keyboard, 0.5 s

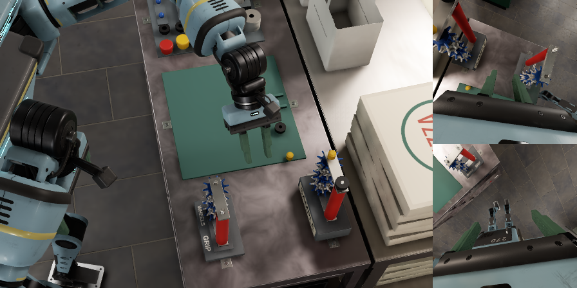R -232 930 461, 0 100 0, -21 0 -98, 110. L 93 1157 674, 17 84 -51, -95 -1 -32, 34. Base. Camera 1334, 0 86 52, 100 0 0

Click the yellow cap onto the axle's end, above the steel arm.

L> d54 f79 w54 q6
